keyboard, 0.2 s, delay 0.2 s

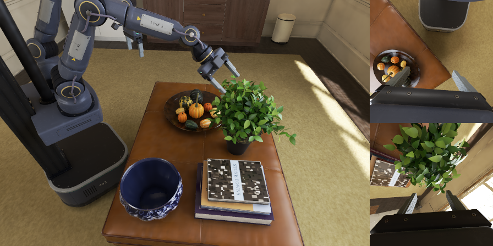R 169 431 682, 70 68 -22, 64 -45 63, 75. L -262 478 1064, 0 100 0, -64 0 77, 110. Camera 1308, 0 69 73, 100 0 0

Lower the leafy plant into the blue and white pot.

R> d17 f13 s7
